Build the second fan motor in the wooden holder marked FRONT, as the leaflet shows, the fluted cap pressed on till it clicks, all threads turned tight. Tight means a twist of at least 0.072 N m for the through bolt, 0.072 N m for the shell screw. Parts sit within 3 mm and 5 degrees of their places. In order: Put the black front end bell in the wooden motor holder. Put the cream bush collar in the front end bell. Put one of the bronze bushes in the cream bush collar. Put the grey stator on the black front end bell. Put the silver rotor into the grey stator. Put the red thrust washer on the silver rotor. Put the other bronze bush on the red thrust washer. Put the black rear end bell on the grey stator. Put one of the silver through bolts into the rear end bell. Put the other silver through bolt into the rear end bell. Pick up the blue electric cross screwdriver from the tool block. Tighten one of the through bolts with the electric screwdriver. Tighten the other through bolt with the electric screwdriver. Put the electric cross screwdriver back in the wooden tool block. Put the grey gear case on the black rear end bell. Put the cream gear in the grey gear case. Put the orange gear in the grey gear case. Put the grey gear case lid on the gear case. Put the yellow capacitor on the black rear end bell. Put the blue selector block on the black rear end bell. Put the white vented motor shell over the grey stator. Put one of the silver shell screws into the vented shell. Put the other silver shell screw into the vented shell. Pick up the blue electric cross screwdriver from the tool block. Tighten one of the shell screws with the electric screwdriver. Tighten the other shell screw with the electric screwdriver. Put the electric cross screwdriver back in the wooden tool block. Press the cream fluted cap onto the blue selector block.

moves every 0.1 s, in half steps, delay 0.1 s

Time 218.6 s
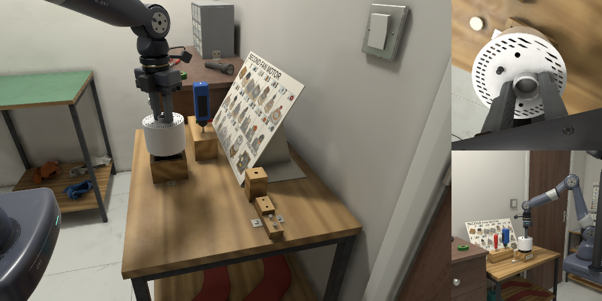C529 R461579420501600500584499445029e409479367

hold
R502498498
hold
R500498500
hold
R500500498
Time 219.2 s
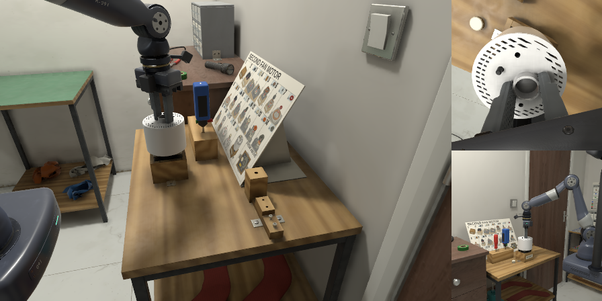C529 R461579420501600500584499445029e409479367

R499502496
R499504496
R500502498
R500500498
